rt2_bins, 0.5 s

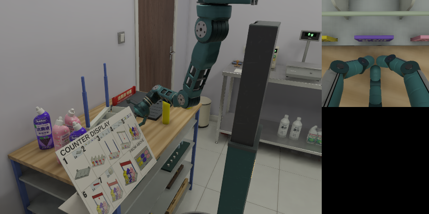R 504 -84 43, 41 12 -91, -20 -96 -21, 5, tips 0 -11 153, 9 5 153, -10 5 152. Base. Camera -182 970 718, 40 -82 -41, -89 -45 2

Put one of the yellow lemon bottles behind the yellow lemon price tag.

0 129 67 181 102 133 148 185 128 117 128 137 133 128 119 133 128 128 128 128
